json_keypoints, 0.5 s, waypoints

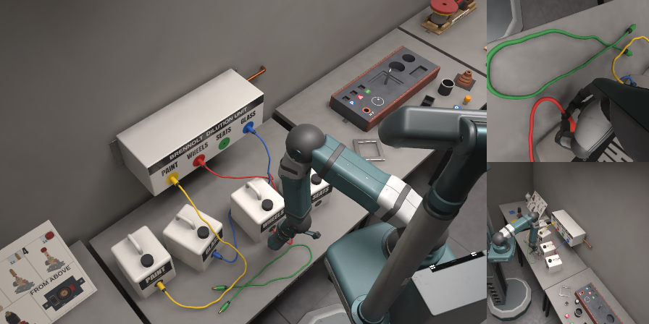R 389 210 39, 63 -27 -72, -31 77 -56, 4, tips 18 33 107, 19 59 108, 6 45 63. Base. Camera -317 564 1469, 58 -18 -79, -30 -95 0
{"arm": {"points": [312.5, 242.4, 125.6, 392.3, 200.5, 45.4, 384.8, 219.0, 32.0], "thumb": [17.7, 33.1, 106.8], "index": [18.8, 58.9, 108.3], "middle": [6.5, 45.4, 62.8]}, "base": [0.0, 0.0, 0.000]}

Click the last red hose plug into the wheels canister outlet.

{"arm": {"points": [364.5, 268.4, 126.1, 440.2, 223.9, 43.8, 434.7, 239.6, 32.7], "thumb": [21.0, 54.1, 94.8], "index": [22.7, 37.9, 92.2], "middle": [6.5, 45.5, 62.8]}, "base": [-0.2, 0.0, 0.000]}
